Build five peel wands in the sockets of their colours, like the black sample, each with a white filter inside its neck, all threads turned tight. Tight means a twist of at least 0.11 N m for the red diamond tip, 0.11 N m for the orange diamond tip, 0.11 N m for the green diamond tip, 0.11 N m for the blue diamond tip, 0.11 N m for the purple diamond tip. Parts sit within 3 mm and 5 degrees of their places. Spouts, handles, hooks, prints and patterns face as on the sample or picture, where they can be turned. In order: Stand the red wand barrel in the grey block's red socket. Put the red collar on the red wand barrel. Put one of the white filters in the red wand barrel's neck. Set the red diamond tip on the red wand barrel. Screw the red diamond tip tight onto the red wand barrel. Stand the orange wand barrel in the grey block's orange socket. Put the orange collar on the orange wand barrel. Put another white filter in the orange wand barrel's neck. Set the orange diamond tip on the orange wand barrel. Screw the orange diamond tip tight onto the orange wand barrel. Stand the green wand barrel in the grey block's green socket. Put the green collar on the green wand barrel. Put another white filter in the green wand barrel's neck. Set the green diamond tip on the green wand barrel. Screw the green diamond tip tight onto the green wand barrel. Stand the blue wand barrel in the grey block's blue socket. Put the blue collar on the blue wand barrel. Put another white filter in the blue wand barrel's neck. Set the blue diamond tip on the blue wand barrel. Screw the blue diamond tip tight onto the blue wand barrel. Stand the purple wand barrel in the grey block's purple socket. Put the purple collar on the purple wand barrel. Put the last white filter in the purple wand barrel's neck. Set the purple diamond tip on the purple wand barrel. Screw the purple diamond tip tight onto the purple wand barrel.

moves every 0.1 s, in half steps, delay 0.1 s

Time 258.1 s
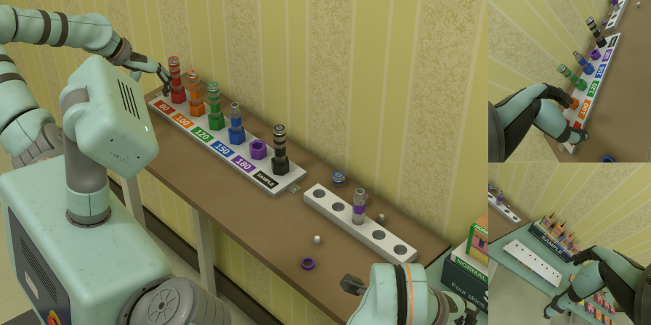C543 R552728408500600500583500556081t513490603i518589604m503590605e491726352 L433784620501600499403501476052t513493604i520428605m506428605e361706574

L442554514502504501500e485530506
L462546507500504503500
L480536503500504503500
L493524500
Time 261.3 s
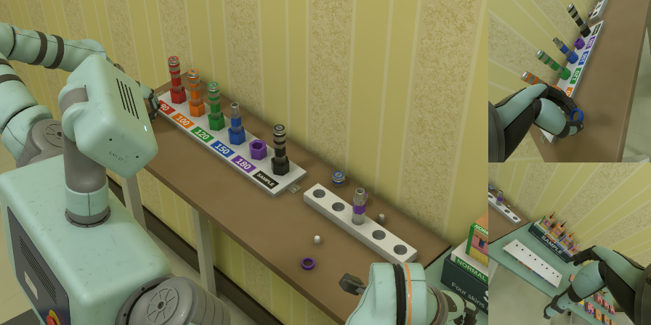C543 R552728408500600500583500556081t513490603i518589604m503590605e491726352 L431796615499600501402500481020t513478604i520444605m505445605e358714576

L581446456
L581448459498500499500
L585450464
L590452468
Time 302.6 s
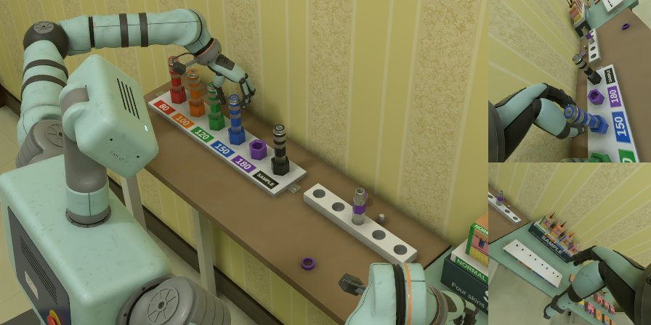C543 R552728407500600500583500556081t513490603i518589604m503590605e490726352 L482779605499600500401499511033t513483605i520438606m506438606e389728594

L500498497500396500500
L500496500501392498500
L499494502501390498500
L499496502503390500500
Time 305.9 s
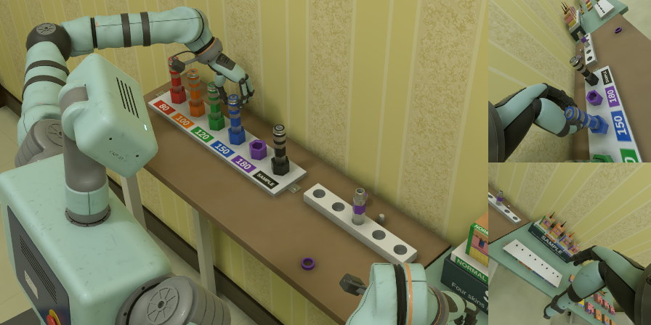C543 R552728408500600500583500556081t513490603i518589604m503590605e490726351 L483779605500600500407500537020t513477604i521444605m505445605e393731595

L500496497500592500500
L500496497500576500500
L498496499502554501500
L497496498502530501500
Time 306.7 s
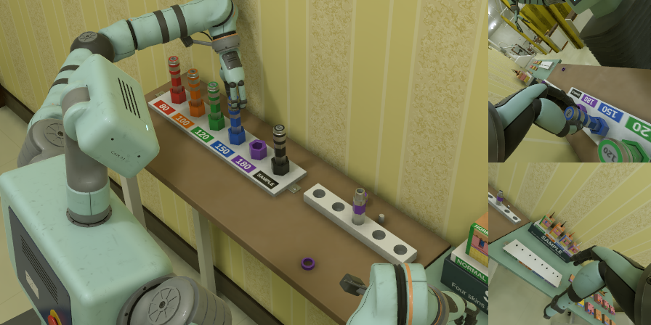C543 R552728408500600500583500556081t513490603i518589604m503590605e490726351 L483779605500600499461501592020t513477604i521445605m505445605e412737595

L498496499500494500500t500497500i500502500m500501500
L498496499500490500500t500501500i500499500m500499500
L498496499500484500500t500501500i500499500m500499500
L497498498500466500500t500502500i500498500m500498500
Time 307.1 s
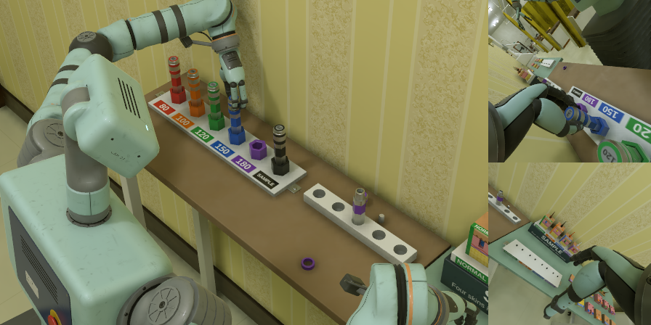C543 R552728408500600500583500556081t513490603i518589604m503590605e490726351 L483779605500600499458500591021t513478605i521444606m505444605e411737595

L496498499500444500500t500502500i500497500m500497500
L497496500500418500500t500504500i500496500m500496500e428474498
L497496500500400500500
L497496498501394498500m500498500
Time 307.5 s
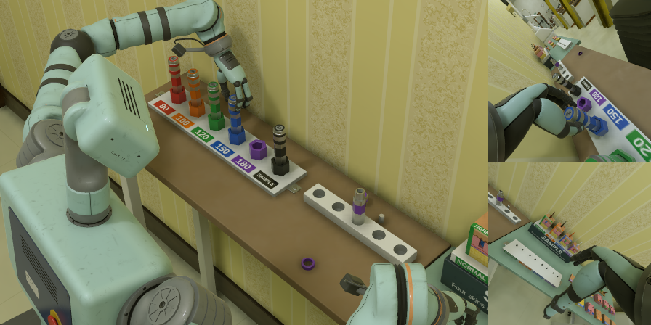C543 R552728408500600500583500556081t513490603i518589604m503590605e490726351 L483779605499600500424500565027t512481605i521441606m505441605e400734596

L497498498501394498500i499499500
L498498499500392500500m500499500
L500496497500394500500
L500496497501394498500
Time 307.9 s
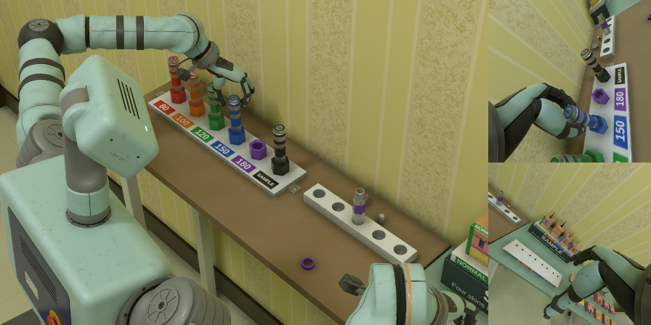C543 R552728407500600500583500556081t513490603i518589604m503590605e491726352 L482780605499600500400499490031t512483605i520439606m505439605e388726593

L500496500501392498500
L500496503501390498500
L500496503503390500500
L499496502502390501500e589492505
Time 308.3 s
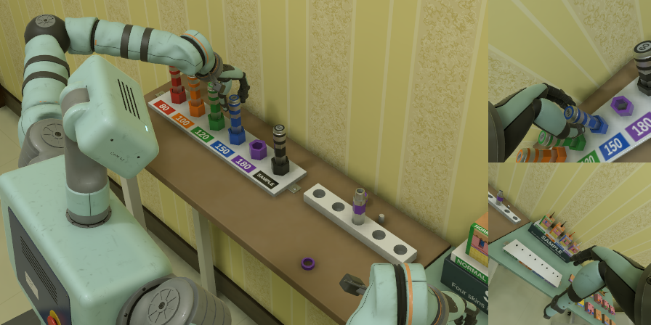C543 R552728408500600500583500556081t513490603i518589604m503590605e491726352 L482779605500600499438499422032t512483605i520439606m505438605e394725594

L497496500502396501500
L498496499503414502500
L498496499502438504500
L497496500500466503500
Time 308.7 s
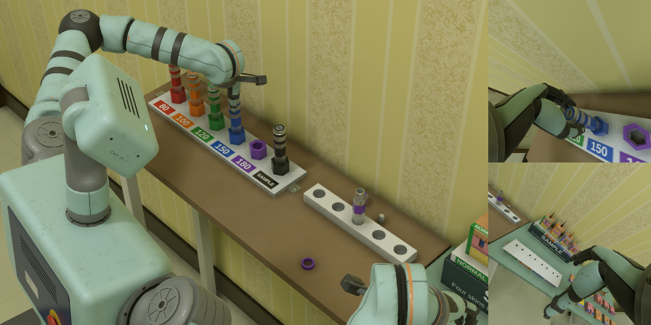C543 R552728407500600500583500556081t513490603i518589604m503590605e490726351 L483779605501600500508500400032t512483605i520439606m505438605e411723594

hold
hold
hold
hold
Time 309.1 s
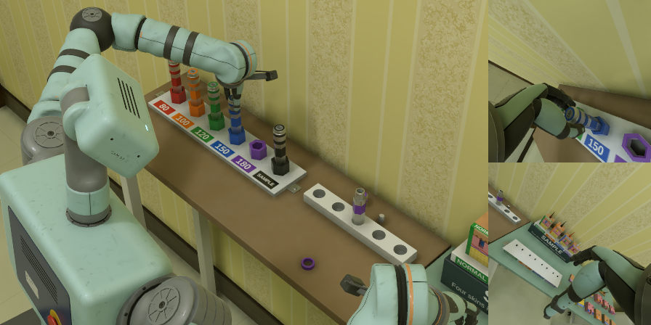C543 R552728407500600500583500556081t513490603i518589604m503590605e490726351 L483779605500600500523500403032t512483605i520439606m505438605e415721593

L498498499500502500500t500494500i500506500m500506500
L498498499500506500500m500511500
L497498500500510500500i500506500m500505500
L497496500500514500500i500506500m500503500
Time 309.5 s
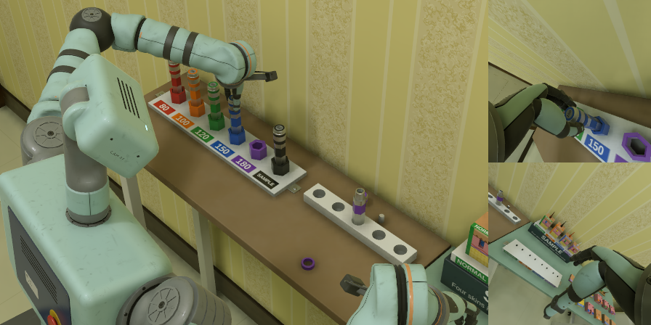C543 R552728407500600500583500556081t513490603i518589604m503590605e490726351 L483779605500600500521500402024t512480605i520442606m505443606e415722593

L497496500498530499500t501495499i500502499m500501499
L497498500498550499500t501491498i499503499m500504498
L497498500500576497500m500503498
L496498499500596497500t500491498i499504499
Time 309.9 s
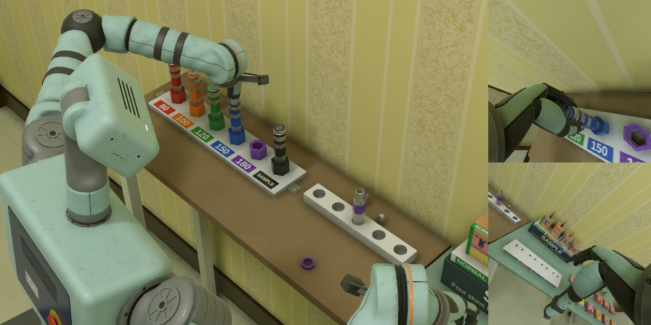C543 R552728407500600500583500556081t513490603i518589604m503590605e490726351 L483779605500600500497500400022t513479605i520444606m505445606e409723594

L496498499500606500500t500491498m500504499
L497498500500610500500t500490497i500505498
L498498499498610499500t500490497i500506498m500505498
L498498499498608499500
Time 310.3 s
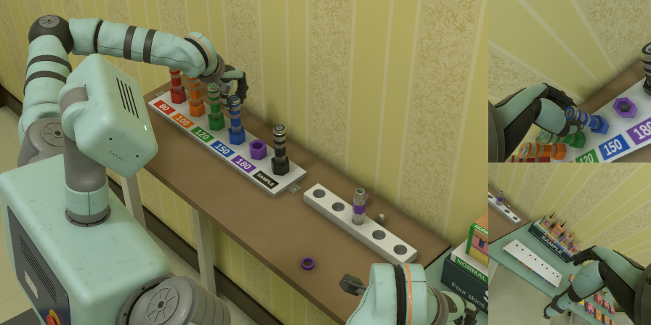C543 R552728407500600500583500556081t513490603i518589604m503590605e490726351 L482779605499600500436499423021t513478605i520444606m505444605e392725594

L499498502498608499500
L499496502497608498500
L500496500497608498500
L498496499500608497500
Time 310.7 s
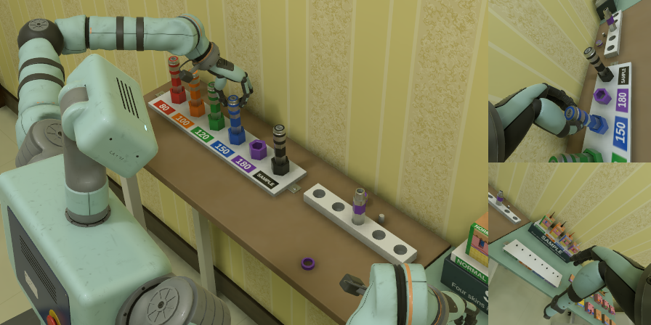C543 R552728407500600500583500556081t513490603i518589604m503590605e490726351 L482779605499600500400499504020t513478604i521444605m505445605e389728594

L498496499500610497500e574534511
L498496499498606499500
L500496497500586500500
L500496497502562501500
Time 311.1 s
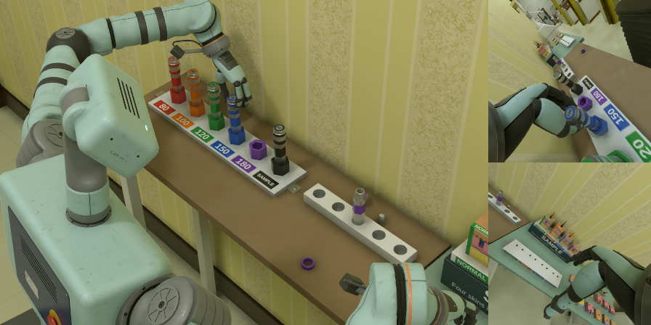C543 R552728408500600500583500556081t513490603i518589604m503590605e490726352 L482780605500600499434501575020t513478604i521444605m505445605e403735596

L497496498502534501500
hold
hold
L498496499500500500500
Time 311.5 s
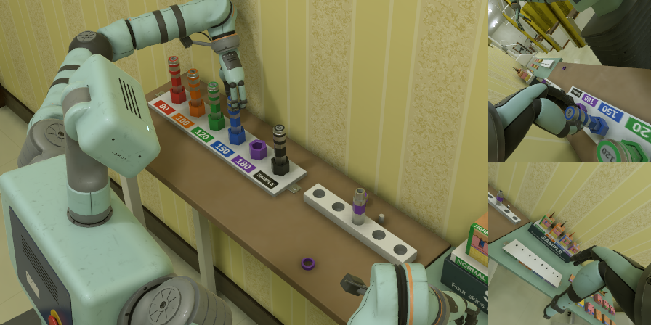C543 R552728408500600500583500556081t513490603i518589604m503590605e490726351 L483780605500600500459500591020t513478604i521444605m505445605e411737595

hold
Lt499492498i499504499m500503499
L498496499500498500500t500497500i500501500m500501500
L498496499500494500500t500501500i500499500m500499500
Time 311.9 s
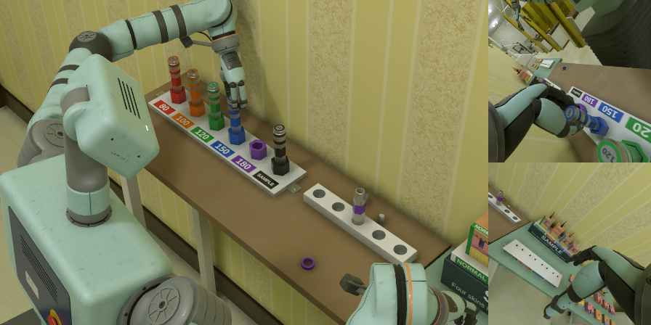C543 R552728408500600500583500556081t513490603i518589604m503590605e490726351 L483780605500600499459501591020t513478604i521444605m505445605e411737595

L498496499500490500500t500501500i500499500m500499500
L497496498500484500500t500502500i500498500m500498500
L496498499500466500500t500502500i500497500m500498500
L497498500500444500500t500503500i500496500m500497500
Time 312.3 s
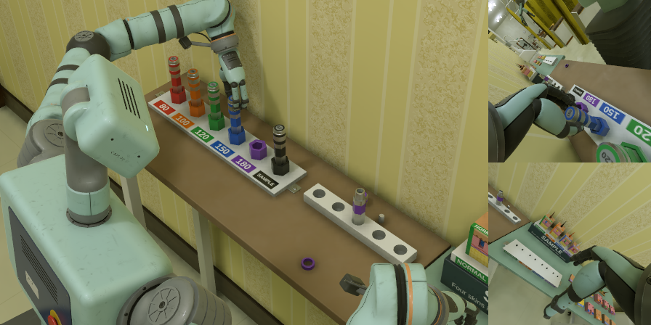C543 R552728408500600500583500556081t513490603i518589604m503590605e490726351 L483779605500600499452500588024t513480604i521443605m505443605e409737596

L498496499500420500500e431478498
L497496500500402500500m500498500
L496498499501394498500m500498500
L497498498501394498500
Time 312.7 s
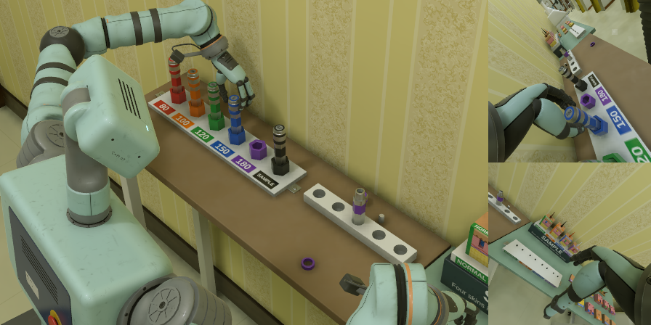C543 R552728408500600500583500556081t513490603i518589604m503590605e490726352 L483779605499600500417499556030t513482604i521439605m505440605e395732595

L500496497500394500500
L500496497500394500500
L498498499501394498500
L500496500501392498500
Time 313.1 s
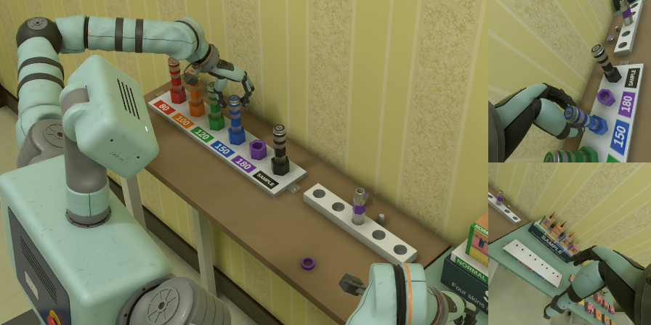C543 R552728407500600500583500556081t513490603i518589604m503590605e491726352 L482780605499600500402499480031t513483604i521439605m505439605e388725593

L500496503501392498500e555494507
L499496502503392500500
L500496500502392501500
L500496500502396501500
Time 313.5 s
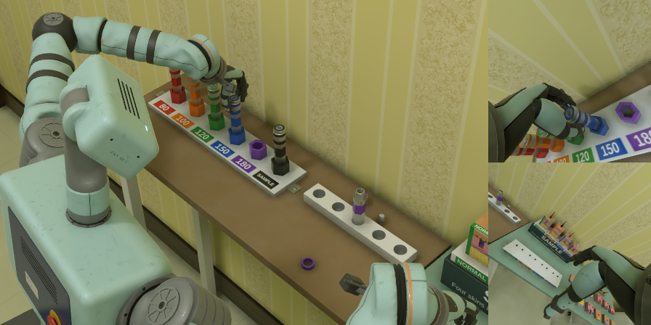C543 R552728408500600500583500556081t513490603i518589604m503590605e491726352 L483780605501600499455500410031t513483604i521439605m505439605e398724594

L497496500503416502500
L497496500502440504500
L496496499500466503500
L496496499500488500500
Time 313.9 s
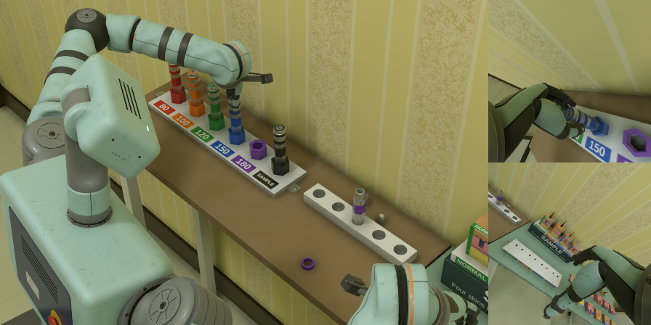C543 R552728407500600500583500556081t513490603i518589604m503590605e490726352 L483779605500600500517500401031t513483604i521439605m505439605e414722594

hold
hold
hold
hold
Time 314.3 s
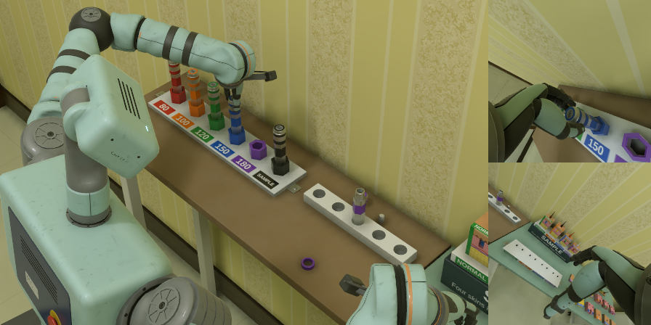C543 R552728407500600500583500556081t513490603i518589604m503590605e490726351 L483779605500600500522500402031t513483604i521439605m505439605e415721593

L498498499500502500500t500495500i499506500m500506500
L498498499500506500500i499510500m500510500
L497498500500510500500t500495500i500505500m500505500
L497498500500514500500t500496500i500506500m500505500
L497498500500530500500t500496499i500501499m500500499
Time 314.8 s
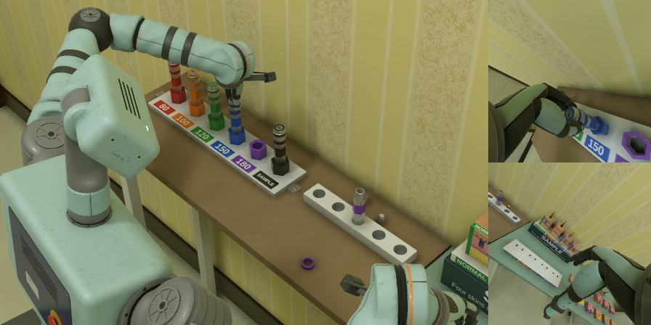C543 R552728407500600500583500556081t513490603i518589604m503590605e490726351 L483779605500600500518500402022t513480605i520445606m505445606e414722593

L497498500500550500500t500492498i499503499m500503498
L497498500498576499500t501488497i499504498m500504498
L497498500498598499500t501489497
L496498499498606499500i499506498m500505498
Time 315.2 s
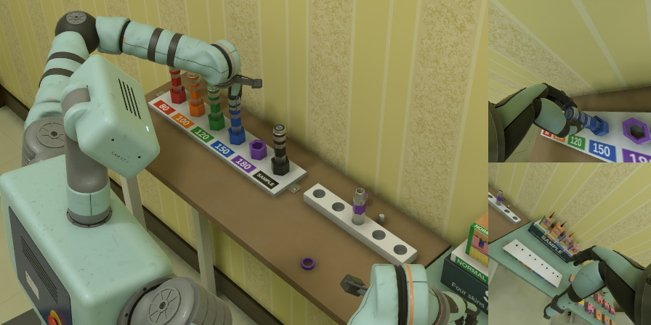C543 R552728407500600500583500556081t513490603i518589604m503590605e490726352 L483780605500600500481500402020t513478604i520445605m505445605e405724595

L496498499498608499500
L497498500498610499500t500490498
L498498499498608499500
L499496502500606497500
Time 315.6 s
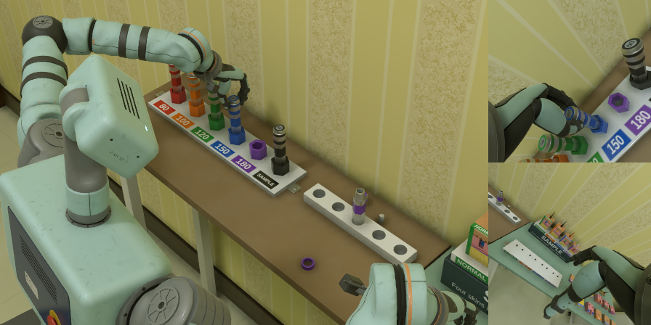C543 R552728407500600500583500556081t513490603i518589604m503590605e490726352 L483780605499600499415499447020t514478604i520445605m505445605e389725593

L499496502500606497500
L500498500498608499500
L500496500497608498500e558536514
L498496499497608498500
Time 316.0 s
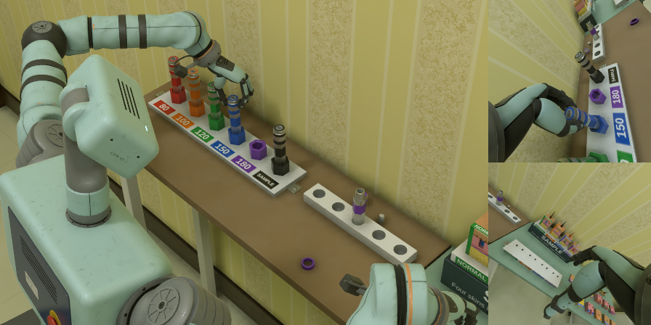C543 R552728407500600500583500556081t513490603i518589604m503590605e490726352 L483780605499600501403499524020t514478604i520445605m505445605e391730594

L500496497498606499500
L500496497500586500500
L498496499500562500500t499490497m500505499
L497496498502534501500
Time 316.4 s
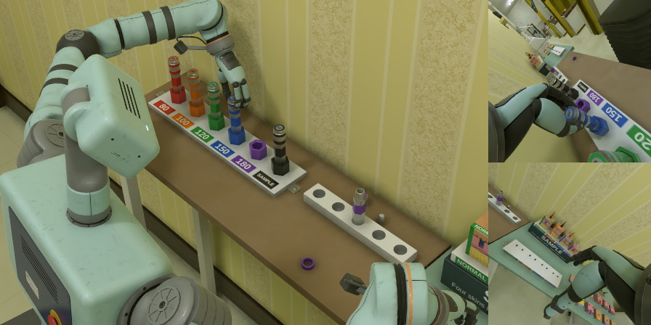C543 R552728408500600500583500556081t513490603i518589604m503590605e490726352 L483780605500600499445501583020t514478604i520445605m505445605e406736596

L497496498502512501500
hold
hold
L498496499500496500500t499492498i500504499m500504498
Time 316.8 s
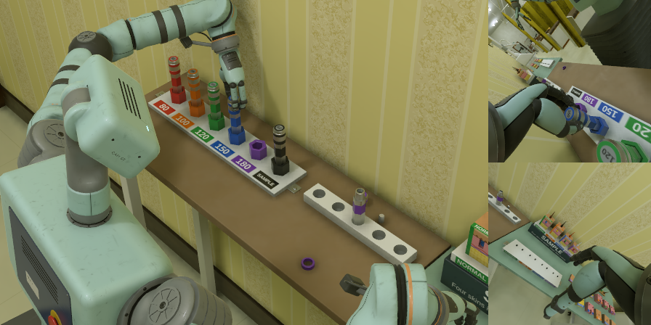C543 R552728407500600500583500556081t513490603i518589604m503590605e490726351 L483780605500600500459500591020t513478604i520445605m505445605e411737595

L498496499500494500500t500497500i500502500m500501500
L498496499500492500500t500501500i500499500m500499500
L498498499500484500500t500501500i500499500m500499500
L496498499500464500500t500502500i500498500m500498500e470490503
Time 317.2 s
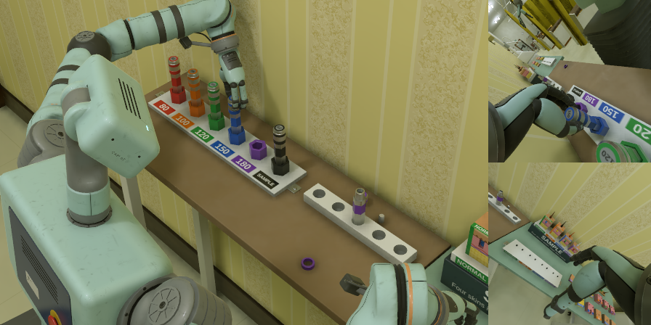C543 R552728408500600500583500556081t513490603i518589604m503590605e490726351 L483780605500600500455500589022t512479605i520444605m505444606e410737596

L496496499500444500500t500502500i500497500m500497500
L496496499500424500500t501504500i500496500m500496500
L497498500500410500500t501503500
L498498499501404498500m500498500
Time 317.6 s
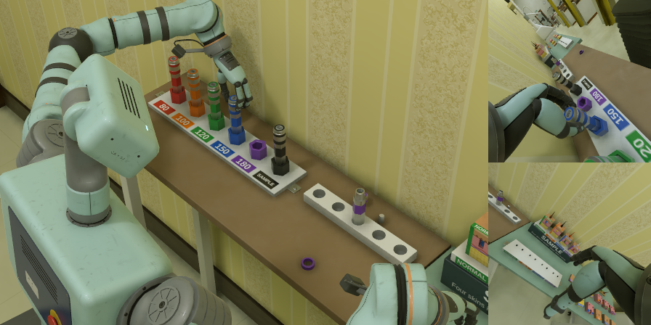C543 R552728407500600500583500556081t513490603i518589604m503590605e490726351 L483780605499600500424499564027t512481605i520441605m505441606e399734596

L498498499501402498500m500498500
L498496499500402500500
L500496497498404499500i500499500
L500496497500404497500
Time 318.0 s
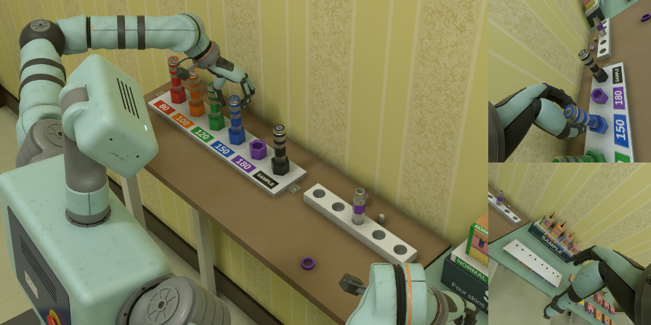C543 R552728408500600500583500556081t513490603i518589604m503590605e490726351 L482780605499600500400499496031t513483604i520439605m505439606e388727593

L498498499501402498500
L499496502503400500500e541494506
L500496503502400501500
L500496500500400500500
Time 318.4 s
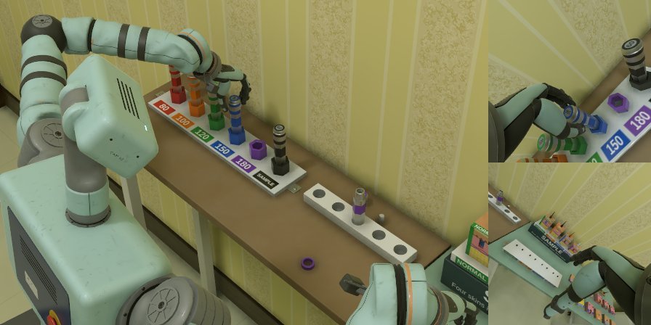C543 R552728408500600500583500556081t513490603i518589604m503590605e490726351 L482780605500600499428500431032t513483604i520439605m505438606e392724594

L499496502502404501500
L499496502502422501500
L498496499502444501500
L497496498502470501500t499500500
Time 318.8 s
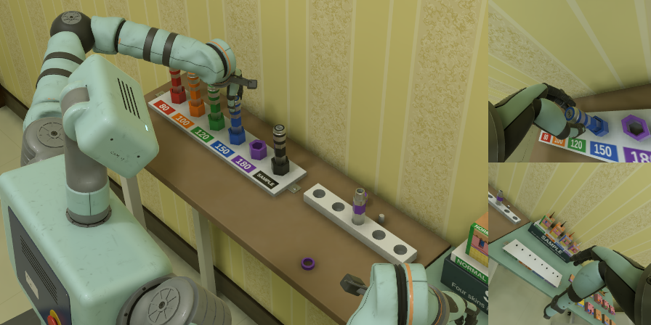C543 R552728408500600500583500556081t513490603i518589604m503590605e490726351 L483780605501600500488500401032t513483604i520439605m505438606e406724594

L496498499502490501500
hold
hold
hold
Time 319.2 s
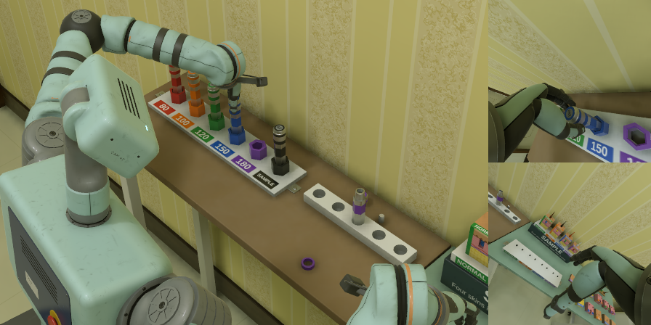C543 R552728407500600500583500556081t513490603i518589604m503590605e490726351 L483780605500600501501501400032t512483604i520439605m505438606e410723594

hold
L497496500500502500500t500494500i500506500m500506500
L497496500500506500500t500489500i500510500m500511500
L498498499498510499500t501495499i499502500m500503499
L498498499498516499500t501489497i499505499m500505498
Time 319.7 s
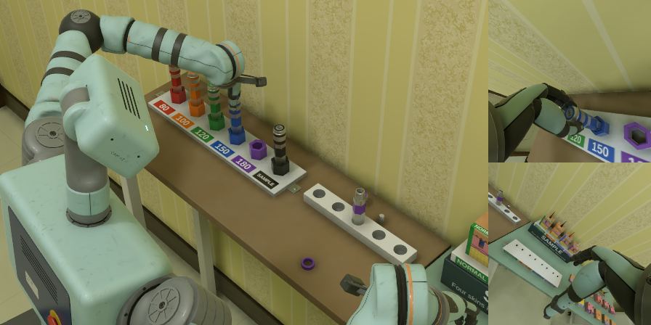C543 R552728407500600500583500556081t513490603i518589604m503590605e490726351 L483779605500600501499501400023t512479605i520443605m505443606e409723594

L497498500500530500500t502482494i498507497m500506496
L497498500500550500500i499509497m500508497
L497498500500572500500t501483495i499510497
L497498500498592499500
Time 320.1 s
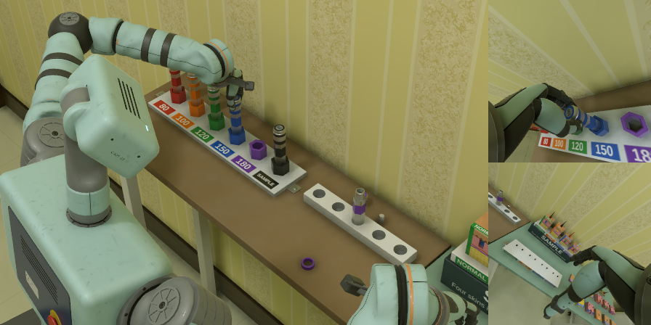C543 R552728407500600500583500556081t513490603i518589604m503590605e490726351 L483780605500600500469500405019t513476604i520444605m506445604e403724595

L496498499498600499500
L497496500498602499500
L500498500498602499500
L500498500500602497500e485500496
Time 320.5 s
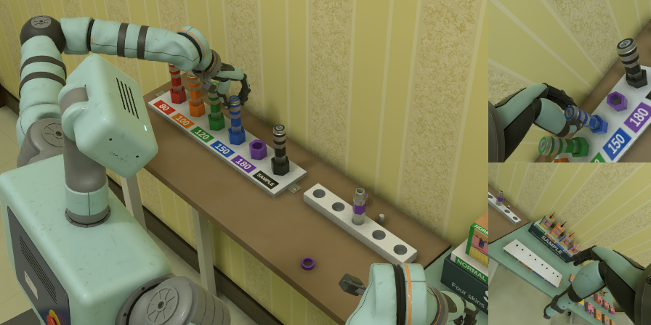C543 R552728407500600500583500556081t513490603i518589604m503590605e490726351 L482780605499600499418499443019t513476604i520444605m506444605e390725594

L497496500500602497500
L499496502500600497500
L500496500498600499500
L498496499498600499500
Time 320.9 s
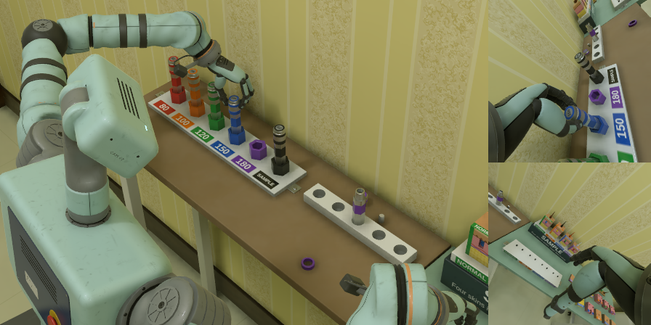C543 R552728407500600500583500556081t513490603i518589604m503590605e490726351 L483780605499600500401499515019t513476604i520444605m506444605e390727594

L500496497500592497500
L498496496501578498500
L496496495502562501500t497484495
L495496496502552501500
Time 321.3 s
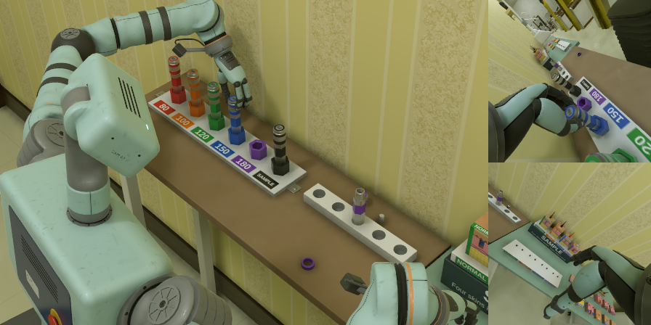C543 R552728408500600500583500556081t513490603i518589604m503590605e490726351 L483780605500600500437501578019t517476604i520443605m505445605e402735596

L495496496500540500500
L495496496502530501500t494483494m500506498
L494498498502520501500
L496498499502512501500
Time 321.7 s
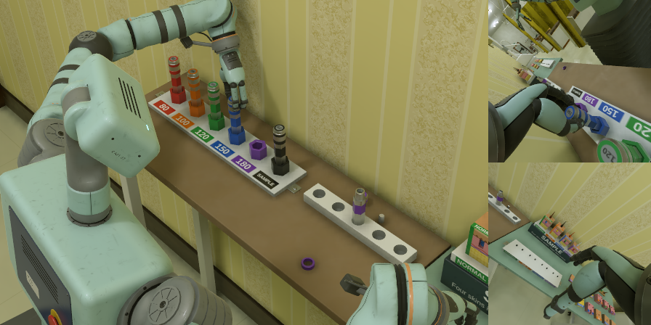C543 R552728408500600500583500556081t513490603i518589604m503590605e490726351 L483780605501600500460501592019t516476604i520444605m505446605e411737595

hold
Lt494484495
hold
Lt493484494
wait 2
L497498498500498500500t497492498i499505499m500503499
